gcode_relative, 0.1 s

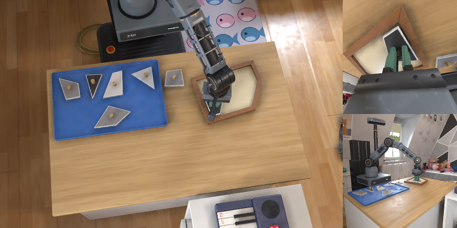R 546 190 49, -1 0 -100, -26 -97 1, 13. Camera 1092 -88 1420, -36 8 -93, 20 98 1

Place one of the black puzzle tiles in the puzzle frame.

G91 G1 X-0.1 Y-0.5 Z-2.7 A0.0 B0.0 C0.0 S0.0
